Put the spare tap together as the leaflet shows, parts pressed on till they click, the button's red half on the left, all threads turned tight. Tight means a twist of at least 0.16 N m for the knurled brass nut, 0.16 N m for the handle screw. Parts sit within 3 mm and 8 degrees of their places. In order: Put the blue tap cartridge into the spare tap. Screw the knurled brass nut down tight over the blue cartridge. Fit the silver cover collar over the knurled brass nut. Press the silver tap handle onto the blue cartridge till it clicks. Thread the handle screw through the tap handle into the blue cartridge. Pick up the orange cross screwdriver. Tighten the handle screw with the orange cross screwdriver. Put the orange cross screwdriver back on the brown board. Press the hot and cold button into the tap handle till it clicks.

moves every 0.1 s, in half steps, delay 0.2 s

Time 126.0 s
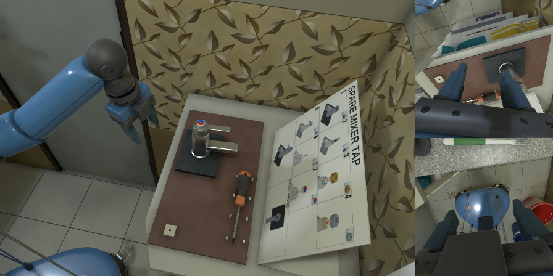C552 R469662254500600500483500401094e393626241 L468650371517598506558485580056e391629344

hold
hold
hold
hold
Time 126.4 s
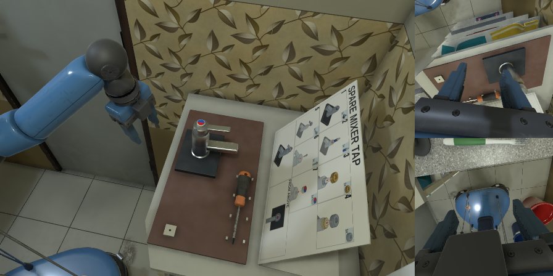C552 R469662254500600500483500401094e393626241 L468650371517598506558485580056e391629344

done
